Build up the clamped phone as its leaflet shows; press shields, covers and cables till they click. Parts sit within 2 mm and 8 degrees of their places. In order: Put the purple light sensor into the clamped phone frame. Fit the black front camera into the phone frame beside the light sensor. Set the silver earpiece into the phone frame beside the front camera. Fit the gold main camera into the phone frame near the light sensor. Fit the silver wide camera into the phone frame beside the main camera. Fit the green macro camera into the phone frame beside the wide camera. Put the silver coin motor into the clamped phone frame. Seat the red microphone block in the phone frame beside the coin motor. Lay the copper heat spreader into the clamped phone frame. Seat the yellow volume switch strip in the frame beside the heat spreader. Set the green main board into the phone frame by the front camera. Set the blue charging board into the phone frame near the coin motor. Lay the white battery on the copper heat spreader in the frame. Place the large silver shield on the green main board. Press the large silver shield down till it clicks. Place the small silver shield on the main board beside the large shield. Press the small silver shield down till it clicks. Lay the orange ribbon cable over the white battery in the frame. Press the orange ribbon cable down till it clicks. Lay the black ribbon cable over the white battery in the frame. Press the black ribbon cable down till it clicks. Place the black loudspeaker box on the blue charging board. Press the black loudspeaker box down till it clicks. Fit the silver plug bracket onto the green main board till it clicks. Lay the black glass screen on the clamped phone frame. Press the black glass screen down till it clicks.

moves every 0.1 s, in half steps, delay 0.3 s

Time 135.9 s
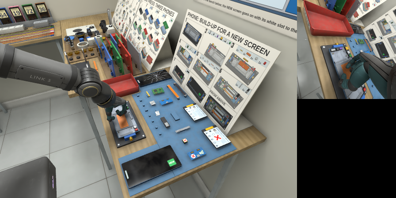C542 R467619359490599488565515574010t514524591i514557593m505536562e405523305

hold
hold
hold
hold
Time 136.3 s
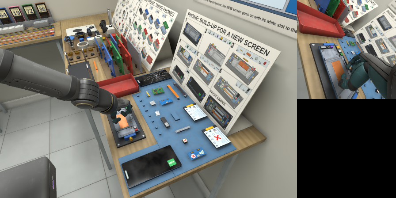C542 R472618357500600499567501574010t514523591i514556592m505536562e412519298

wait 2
R501500502501504502500t500498500i500502500
R499502506498512504500
R494504516494528509500t500498500
R490504525490544514500
R490504533488554518500
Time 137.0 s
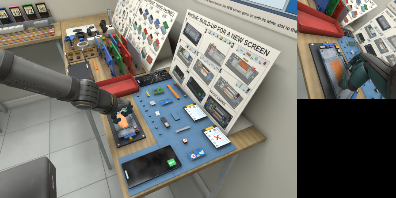C542 R472618357499600499569501573012t514522591i514557592m505536562e411520299

R490502533486556516500
R492502524489546512500
R494502516493530507500
R499502506498516504500
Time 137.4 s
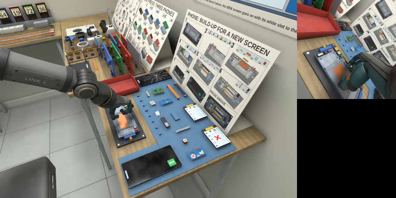C542 R470619362488599494585513550013t514521591i514558592m505536562e395533314

hold
hold
hold
R502502499
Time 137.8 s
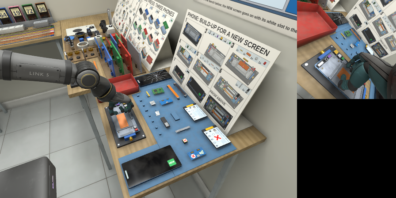C542 R469619364484599493591517537013t514521591i514558592m505536562e391539318

R502504499
R502510499
R502512499
R502510499
hold
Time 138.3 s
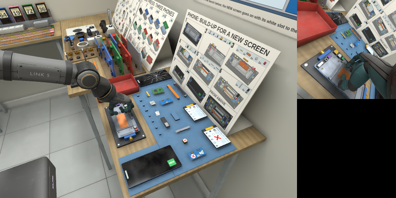C542 R469620364484599493591517537013t514521591i514558592m505536562e391540318

R501502497
R499502498
R498502497
R498502497
R498502497
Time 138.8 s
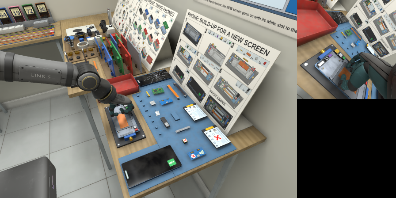C542 R469621364485599493591517537013t514521591i514558591m505536562e391540319

R496502498
R495502496
hold
hold
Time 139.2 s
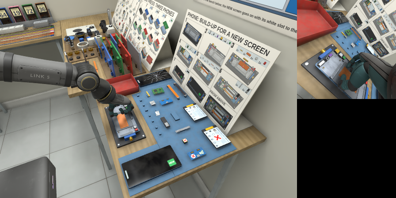C542 R469621364485599493591517537013t514521591i514558591m505536562e391540319

Ri499499500
hold
hold
hold
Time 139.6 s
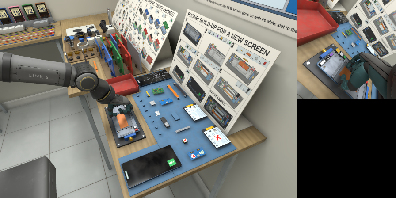C542 R468621364485599493591517538013t514521591i514558591m505536562e390540318

R503500498
R504496500
R504492500
R503488498
R502488499
R502490499i500501500
